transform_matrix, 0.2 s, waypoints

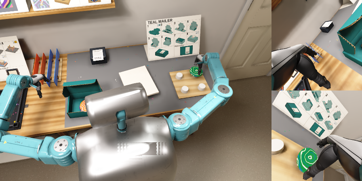R 589 -614 886, 0 0 -100, 97 -25 0, 96, tips 15 -12 123, 21 106 124, 4 106 126. L 559 407 979, 0 0 -100, -96 27 0, 96, tips 15 12 123, 21 -104 125, 4 -106 125. Base. Camera -205 12 1887, 56 -12 -82, -22 -98 0
right matrix: 0.249 0.969 0.003 0.589 0.969 -0.249 -0.001 -0.614 0.000 0.003 -1.000 0.886; gripper: 0.096; thumb: 0.015 -0.012 0.123; index: 0.021 0.106 0.124; middle: 0.004 0.106 0.126
left matrix: -0.268 -0.964 -0.001 0.559 -0.964 0.268 0.000 0.407 0.000 0.001 -1.000 0.979; gripper: 0.096; thumb: 0.015 0.012 0.123; index: 0.021 -0.104 0.125; middle: 0.004 -0.106 0.125
base: 0.000 0.000 0.000

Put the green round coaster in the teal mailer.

right matrix: 0.249 0.969 0.003 0.590 0.969 -0.249 -0.001 -0.616 0.000 0.003 -1.000 0.868; thumb: 0.015 -0.013 0.123
left thumb: 0.015 0.012 0.124; index: 0.021 -0.105 0.124
